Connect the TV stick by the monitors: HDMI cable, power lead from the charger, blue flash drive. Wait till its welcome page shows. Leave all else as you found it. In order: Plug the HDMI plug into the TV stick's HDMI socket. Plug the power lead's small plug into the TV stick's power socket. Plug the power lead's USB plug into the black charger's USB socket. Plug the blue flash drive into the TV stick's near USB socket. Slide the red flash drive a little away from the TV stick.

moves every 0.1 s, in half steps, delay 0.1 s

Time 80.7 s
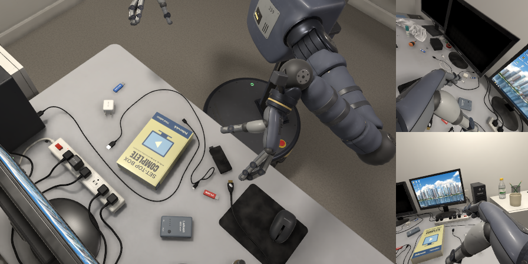C561 R479692453517554417415465460096t515488623i521606624m504606625r487607622l472604602e505717571 L534673331420557481464481591096t515512623i521394624m504394625r487393622l472396602e628684342

hold
Lm500502500
Li498500500m500519499r500511501l500502501
Li496500500m500544485r500542494l502524507
Li495500500m502555462r502563467l506554496
Lm502540457r503550448l507560468
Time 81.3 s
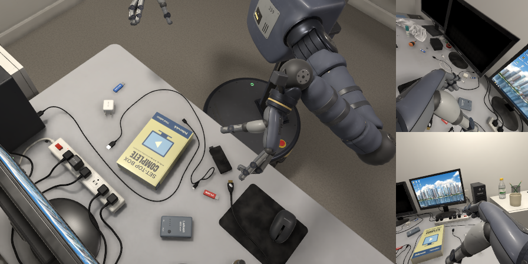C561 R479692453517554417415465460096t515488623i521606624m504606625r487607622l472604602e505717571 L534673331420557481464481591080t515512623i517394624m504440608r488439613l474424609e628684342

Li498500500m502517470l505537455
Ll501510465
Lm500501494l500500486
Lm500500495r500499495l500499494
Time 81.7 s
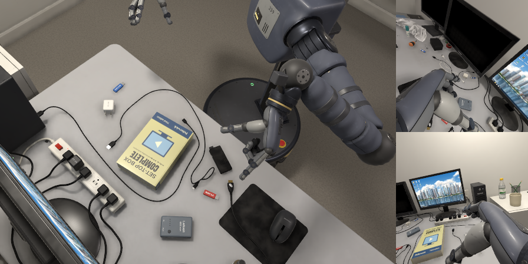C561 R479692453517554417415465460096t515488623i521606624m504606625r487607622l472604602e505717571 L534673331420557481464481591072t515512623i515395624m506457578r490461570l478461563e628684342

Rm500498500
Ri498500500m500481499r500489501l500498501 Lr500500498
Ri496500500m500456485r500458494l502476507 Lr500500499
Ri495500500m502445462r502437467l506446496
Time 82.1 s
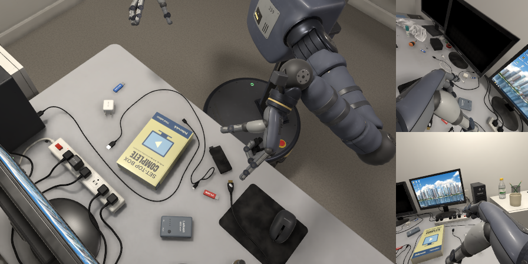C561 R479692453517554417415465460096t515488623i520606624m504593625r487599622l472602603e505717571 L534673331420557481464481591072t515512623i515394624m506457574r490460567l479461560e628684342

Rm502460457r503450448l507440468
Ri498500500m502483470l505463455
Rl501490465
Rm500499494l500500486
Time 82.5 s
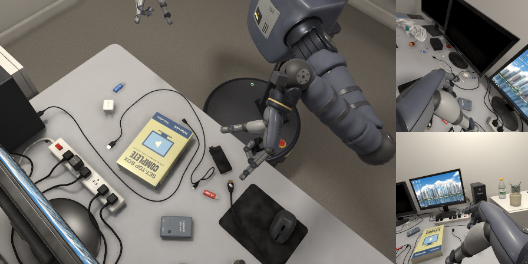C561 R479692453517554417415465460072t515488623i515605624m506543579r490539571l479538566e505717571 L534673331420557481464481591072t515512623i515394624m506457574r490460566l479461560e628684342

Rm500500495r500501495l500501494
B500500504
B501500513
B502500527
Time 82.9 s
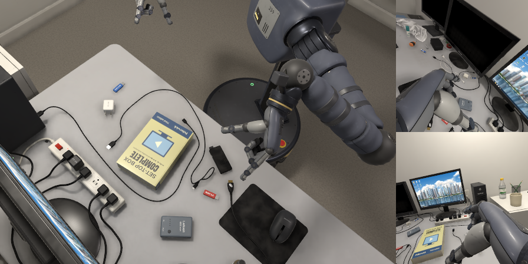C561 R479692452518554417416465459072t515488623i515606624m506543574r490540567l479539560e505717571 L535673330420557480463481591072t515512623i515394624m506457574r490460566l479461560e628684342

R501500497 L502500499 B503500541
L503500498 B504500552
L503500498 B504500560
R502500499 L502500499 B504500567
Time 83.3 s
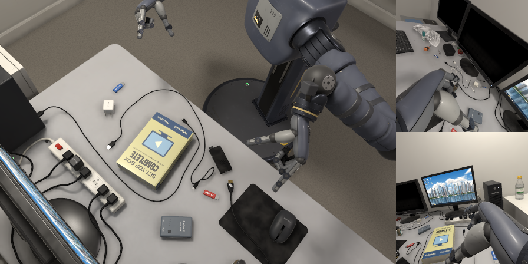C561 R483692433530554421423465447072t515488623i515606624m506543574r490540566l479539560e489717554 L558673321424557468449481584072t515512623i515394624m506457574r490460566l479461560e648684348

R502500499 L503500501 B505500572
B506500574
B505500574
B505500571
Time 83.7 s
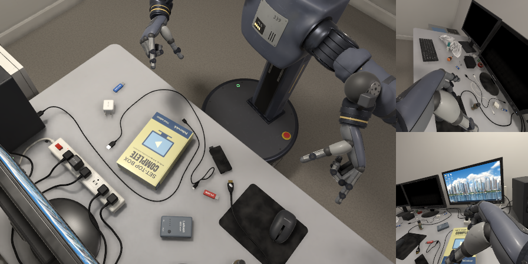C561 R495692407547554430437465431072t515488623i515606624m506543574r490540566l479539560e474717526 L592674315433557452432481571072t515512623i515394624m506457574r490460566l479461560e674684361

R501498502 B505500566
B504500558
B503500549
L498498501 B503500537
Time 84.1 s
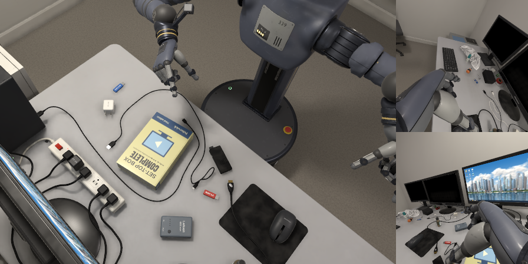C561 R508692388559554440450465421072t515488623i515606624m506543574r490540566l479539560e466717502 L621674315443557441421480557072t515512623i515394624m506457574r490460566l479461560e693684376

B502500524
R497500502 L497500499 B501500511
L496500500
hold
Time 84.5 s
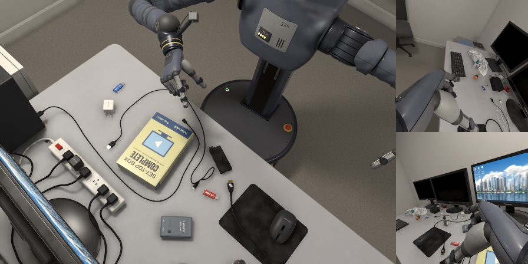C561 R512692384562554442454465418072t515488623i515606624m506543574r490540566l479539560e464717495 L627673316446557438418480554072t515512623i515394624m506457574r490460566l479461560e697684380

R498500501
hold
hold
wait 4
Re500500500 Le497508495
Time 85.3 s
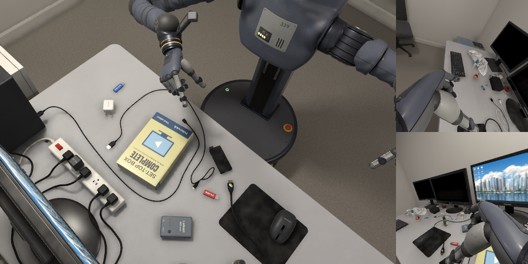C561 R511692384562554442454465418072t515488623i515606624m506543574r490540566l479539560e464717496 L627673316446557438418481554072t515512623i515394624m506457574r490460566l479461560e697684379

hold
hold
Re500500500 Le497508495
hold
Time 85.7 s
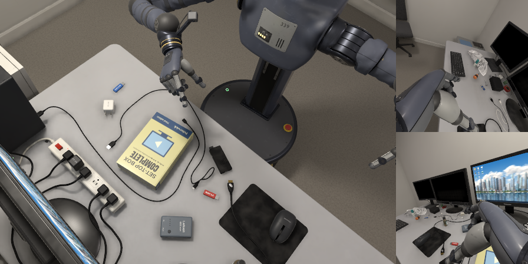C561 R511692384562554442454465418072t515488623i515606624m506543574r490540566l479539560e464717496 L627674316446557438418481554072t515512623i515394624m506457574r490460566l479461560e696685378

hold
Re500500500 Le494508494
hold
Le494510494
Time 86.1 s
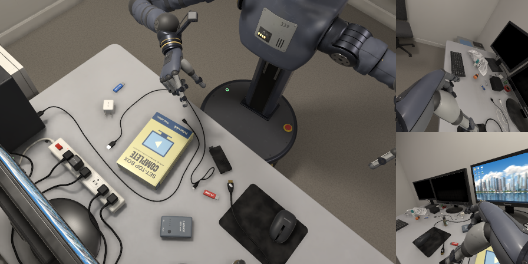C561 R511692384562554442454465418072t515488623i515606624m506543574r490540566l479539560e464717496 L627673316446557438418480554072t515512623i515394624m506457574r490460566l479461560e695687377

hold
Le493512493
hold
R503504498501498502500t500504501i500496501 L498500501500502500500t500496501i500504501e493516493
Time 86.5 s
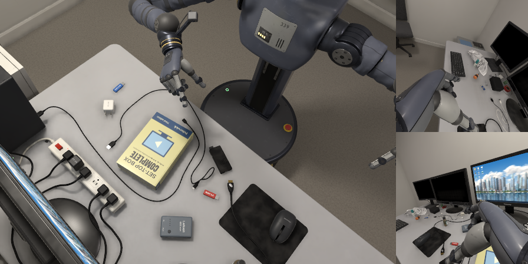C561 R511692384562554442454465418072t515488623i515606624m506543574r490540566l479539560e464717496 L627673316446557438418480554072t515512623i515394624m506457574r490460566l479461560e694689376

R519518486503492508500t500512501i500489501 L489510502501512497500t500488501i500511501
R536534470505486516500i500488501 L479520504502522496500i500512501
R549546462508480524500t500511499i500487495 L472530504504528495500t500489499i500513495
R555552460508478528500t500510494i500487487 L467532504504534495500t500490494i500513487
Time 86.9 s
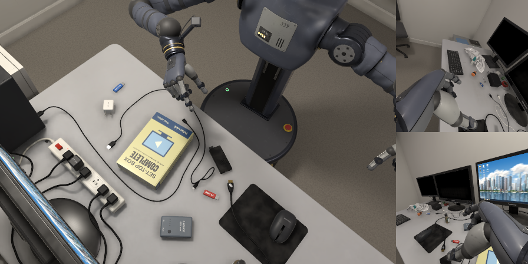C561 R517698380561560449463464414054t515499624i515593625m506543574r490540566l479539560e465718488 L624677317441559445424481562054t515501624i515407625m506457574r490460566l479461560e693696375

R556554465506478529500t500512487i500494493 L464534506503536493500t500487486i500513483
R552554470506478529500t500504494i500496493 L464534506500536493500t501489484i501510488
R547556473507478531500t500503494i500498495 L464534506499536491500t501490488i501510495
R543556478506478532500t500503497i500497498 L465534505499536491500t501490494i501503499
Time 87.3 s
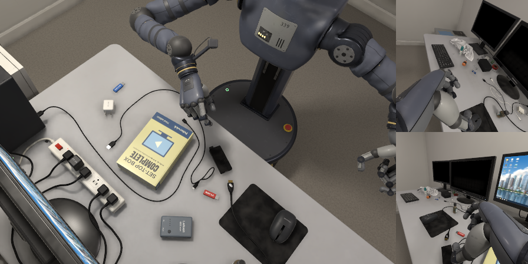C561 R528710373554576462487463408038t515510615i516582614m506543574r490540566l479539560e467718475 L615684319432563463443484580030t516486610i516424608m506457574r490460566l479461560e691704376

R538554481506478532500t500511496i500493500m500500498r500500498l500500498 L465534505500536493500t500497498i501504500
R533554484505480530500t500502499i500498500m501500500r500500499l501500500 L464532506500536493500t500496500i500502500
R528552487505480530500t500506500i501493497m500500498r500500498l500500499 L464532506499536491500e490522499
R521548489506482532500t501510499i502489495m500500497r500500497l500500497 L462534507499536494500e491520501
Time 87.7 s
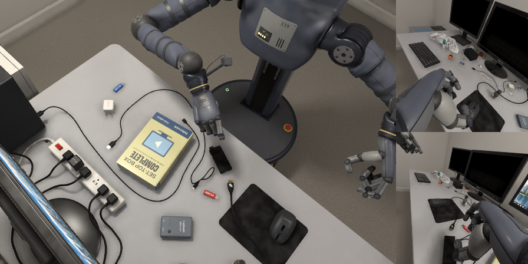C561 R535722370541587472508466406028t515517612i516576613m506543573r490540565l479539559e469717468 L608691321428567480463487592022t517479606i517429608m506457574r490460566l479461560e690708377

R515540490506482532500t500497498i500504499m500500501r500500501l500500501 L461532506499536494500t500498499i501505499m500500499r500500499l500500499e496510500
R510538494506482532500t500494496i499507499 L464532506499534491500t500499500i500501500m500499500r499500500l501500500
R504542495505484530500t499491498i498510501r500500502l500500502 L464532506499534491500i500499500r499500500
R500546496503486527500r500500501 L461534506500536493500m500500501r500500501
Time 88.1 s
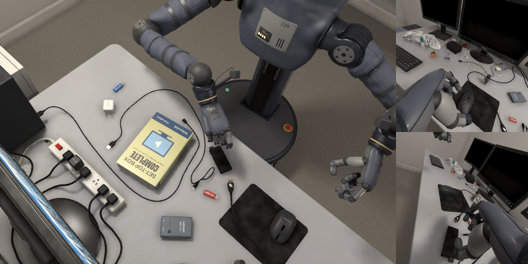C561 R538733368520596482531476408030t516516609i516578609m506543574r490540566l479539559e472713459 L599699323431572502491489599017t516476606i517431607m506456574r490460566l479461559e689710376

R498542497503488519500 L461534506499536494500
R499532498501492513500 L461532506497536492500
R499518498500496507500 L462532507497536492500
L462532507497534495500
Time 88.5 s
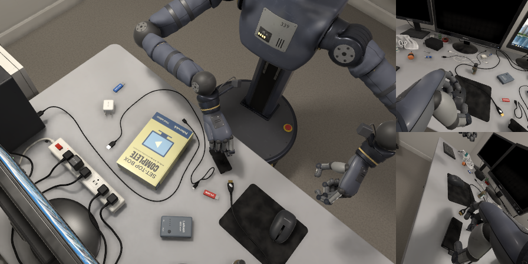C561 R537741367508598484540482410034t515513609i515580610m507543574r490540566l478539559e473713457 L592706325437576517515490598018t516476607i517430608m506456575r490460567l479461560e688707374

L462532507493534497500
L462532507492536498500
L462534507492536498500
L460534508492534498500
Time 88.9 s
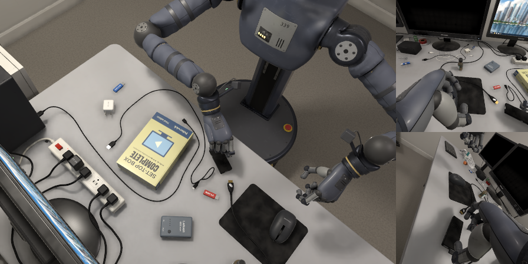C561 R537742367507598484541483411034t515513609i515580610m507543574r490540566l478539559e473713457 L583715327447579531544494590018t516476607i517430608m506456575r490460567l479461560e682710370

L460532508492534498500
L462532507492536498500
L462532507492536498500
L460534508492536498500r500500499
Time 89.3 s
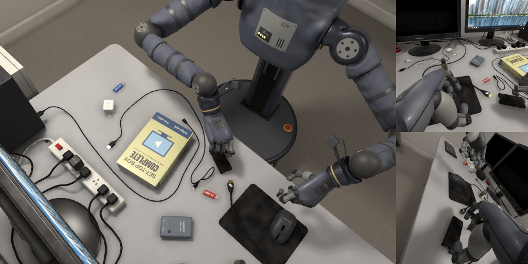C561 R537741367507598484541482410034t515513609i515580610m507543574r490540566l478539559e473713457 L575722329458582539566498575018t516476607i517430608m506456575r490460567l479461560e672717365

L460534508492534498500
L460532508492534498500
L463532509492536498500
L461532510492536498500
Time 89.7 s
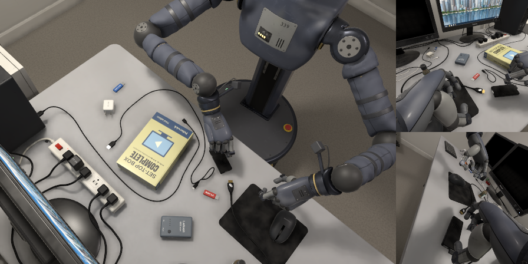C561 R537741367507598484541482410034t515513609i515580610m507543574r490540566l478539559e473713457 L566729331471585544584500554018t516476607i517430608m506456575r490460566l479461560e660722362

L460532508492534498500
L460532508492534498500
L461532510490536499500
L464532511491534501500
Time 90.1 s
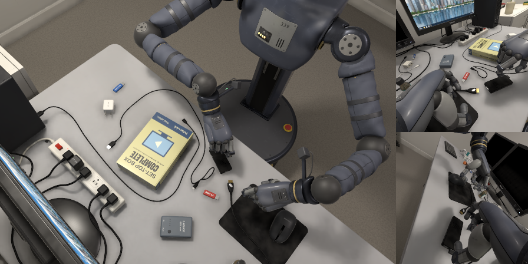C561 R537741367507598484541482410034t515513609i515580610m507543574r490540566l478539559e473713457 L558737333484588545595502530018t516476607i517430608m506456575r490460566l479461560e648725359

L468528509494530501500
L472524508495526503500
L477518505495522503500
L483514503497516502500
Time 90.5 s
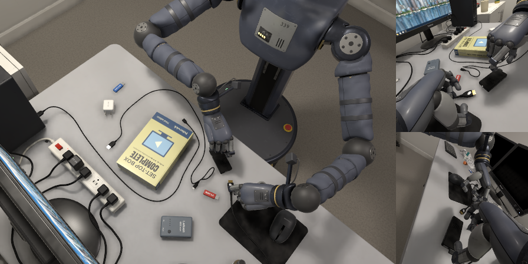C561 R537742367507598484541482410034t515513609i515580610m507543574r490540566l478539559e473713457 L552743335493590543600504508018t516476607i517430608m506456575r490460566l479461560e639726358

L492508503498508501500
hold
hold
L500498500
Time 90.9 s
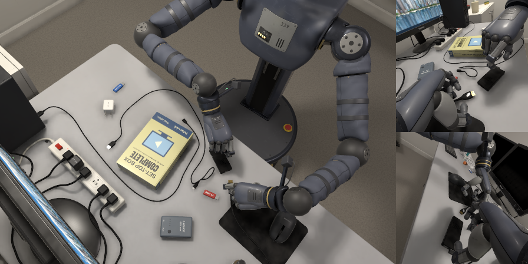C561 R537741367507598484541482411034t515513609i515580610m507543574r490540566l478539559e473713457 L550745335495590542600505502018t516476607i517430608m506456575r490460566l479461560e637726358

hold
hold
R501518502 L488520507
R501538502 L476540515500498500500
R498544501 L475548516
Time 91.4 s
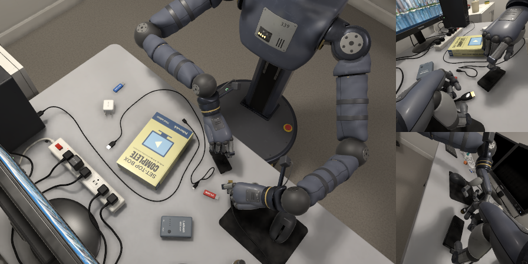C561 R537746368507598484541483410034t515513609i515580610m507543574r490540566l478539559e473715458 L548749337495590542600505503018t516476607i517430608m506456575r490460566l479461560e636728359

R498540501500502500500 L480542513
R500534500 L491536508
R500526500 L498528504
R500520500 L500514500
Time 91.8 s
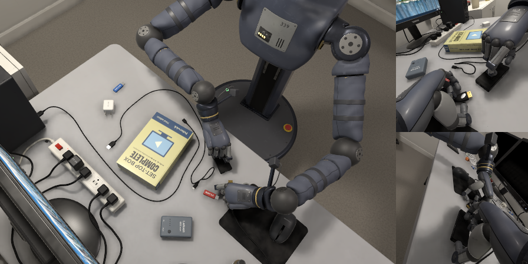C561 R537753367507598484540483410034t515513609i515580610m507543574r490540566l478539559e474719459 L545756338494590542600505503019t517477606i517430608m506456575r490460566l479461560e635731361

R501518502
R500516500
R500518500i500500501
R498518501
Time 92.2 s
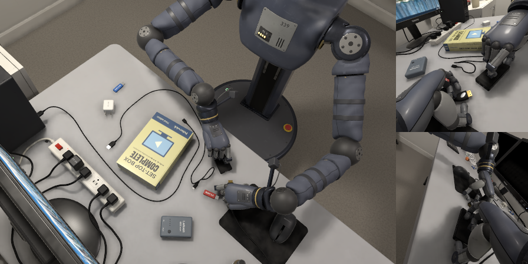C561 R537754367508598483540481410034t515513609i515580609m507543574r490540566l478539559e474720460 L545756338494591542600505503018t517476606i517430608m506456575r490460566l479461560e635731361

R499518503 L500506500
Ri499500503
Rt500500501 Lt500501501
Ri500500504 Lt500496500i500504500
L500504500t500495500i500505500
Rt501500501 L500502500
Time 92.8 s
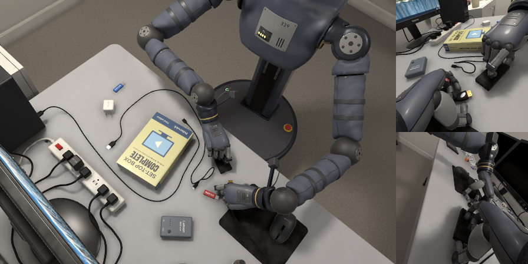C561 R537754367508598482540480411033t515514609i515580609m507543574r490540566l478539559e474720461 L545757338495591542600505503016t517475606i517432608m506456575r490460566l479461560e634731361

Li501505500
Rt501500500 Li501505500
Lt500499500i500505500
Lt500497500i500505500
